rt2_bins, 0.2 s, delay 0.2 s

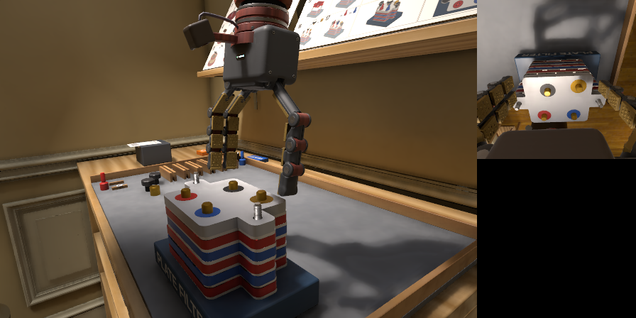R 500 13 140, -13 -2 -99, 16 -99 0, 132. Camera 350 -313 252, 38 90 -23, 92 -39 -4

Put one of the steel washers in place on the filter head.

0 116 163 132 130 127 147 83
